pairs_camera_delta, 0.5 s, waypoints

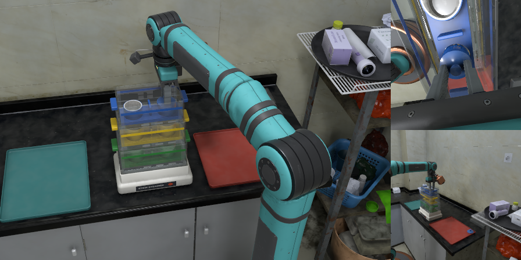R -87 -99 1429, -2 76 64, -25 -63 74, 27. Base. Camera 1893, 2 -76 -65

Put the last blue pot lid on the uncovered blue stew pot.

position x=+17 y=-37 z=-21 rotation rx=+0.0 ry=-1.9 rz=-1.7 | base forward=+0 left=+0 turn_left=+0.0
